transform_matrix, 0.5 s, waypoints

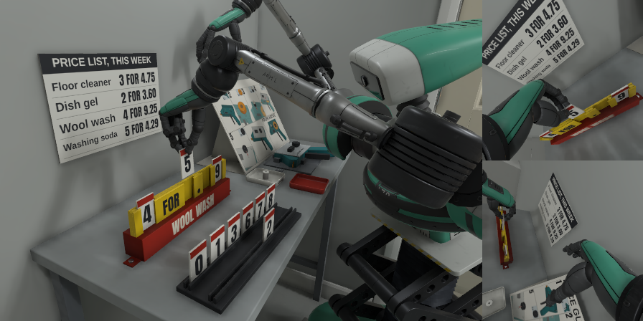R 474 -362 1146, 0 0 -100, 100 0 0, 96, tips 15 -12 123, 21 106 124, 4 106 125, -13 107 122, -28 104 102. L 619 -112 978, 5 -4 -100, -71 70 -6, 0, tips 15 -40 124, 24 -54 125, 7 -54 125, -9 -41 58, -21 -41 53. Base. Camera 695 504 1178, -29 -89 -35, -95 30 2
right matrix: 0.000 1.000 -0.001 0.474 1.000 0.000 0.000 -0.362 0.000 -0.001 -1.000 1.146; gripper: 0.096; thumb: 0.015 -0.012 0.123; index: 0.021 0.106 0.124; middle: 0.004 0.106 0.125; ring: -0.013 0.107 0.122; little: -0.028 0.104 0.102
left matrix: -0.706 -0.707 0.045 0.619 -0.708 0.705 -0.043 -0.112 -0.001 -0.062 -0.998 0.978; gripper: 0.000; thumb: 0.015 -0.040 0.124; index: 0.024 -0.054 0.125; middle: 0.007 -0.054 0.125; ring: -0.009 -0.041 0.058; little: -0.021 -0.041 0.053
base: 0.000 0.000 0.000

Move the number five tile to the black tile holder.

right matrix: 0.000 1.000 0.000 0.474 1.000 0.000 0.000 -0.362 0.000 0.000 -1.000 1.146
left matrix: -0.719 -0.694 0.038 0.550 -0.695 0.718 -0.039 -0.074 0.000 -0.054 -0.999 0.997; thumb: 0.017 -0.054 0.119; index: 0.022 -0.048 0.122; middle: 0.006 -0.048 0.122; ring: -0.010 -0.042 0.056; little: -0.021 -0.042 0.051
